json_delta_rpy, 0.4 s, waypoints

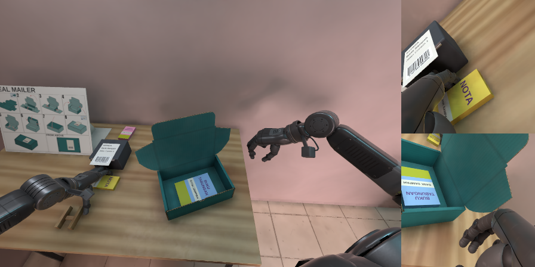R 372 -363 137, 6 6 -100, 72 69 8, 24, tips 15 27 124, 24 67 126, 6 66 125, -10 40 66, -21 39 59. L 513 220 0, 0 0 -100, -89 46 0, 96, tips 15 33 110, 21 -126 111, 4 -127 111, -13 -126 108, -30 -122 87. Base. Camera 76 -30 612, 69 -25 -68, -34 -94 0

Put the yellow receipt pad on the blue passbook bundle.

{"right": {"position": {"x": 0.0, "y": -0.2, "z": -0.1}, "thumb": {"thumb_x": 0.3, "thumb_y": 0.5, "thumb_z": -0.4}, "index": {"index_x": 0.0, "index_y": -0.1, "index_z": 0.0}, "middle": {"middle_x": 0.0, "middle_y": -0.2, "middle_z": -0.1}, "ring": {"ring_x": 0.0, "ring_y": 0.0, "ring_z": 0.5}, "little": {"little_x": 0.3, "little_y": 0.0, "little_z": 0.0}}, "left": {"position": {"x": 0.2, "y": 0.6, "z": 5.9}, "rotation": {"roll": 0.0, "pitch": 0.1, "yaw": 0.0}, "thumb": {"thumb_x": 0.0, "thumb_y": -12.5, "thumb_z": 8.5}, "index": {"index_x": 0.0, "index_y": 9.1, "index_z": 6.3}, "middle": {"middle_x": 0.0, "middle_y": 17.3, "middle_z": 12.2}, "ring": {"ring_x": 0.0, "ring_y": 16.0, "ring_z": 12.5}, "little": {"little_x": 1.8, "little_y": 15.8, "little_z": 13.8}}}
